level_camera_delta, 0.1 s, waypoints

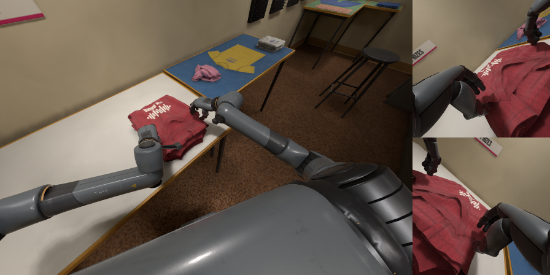R -45 508 495, -28 94 18, -78 -34 53, 32, tips 16 22 124, 26 71 125, 6 71 125, -15 71 121. L -221 495 339, -16 93 32, 41 36 -84, 32, tips 16 -23 123, 26 -71 125, 6 -71 125, -15 -71 121. Base. Head -20 55. Camera 609, 0 82 57, 100 0 0

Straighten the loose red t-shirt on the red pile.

R500501501500501499501t500500500i500500500m500500500r500500500 L500502500500499500499t500500500i500500500m500500500r500500500 B500500500 E497500
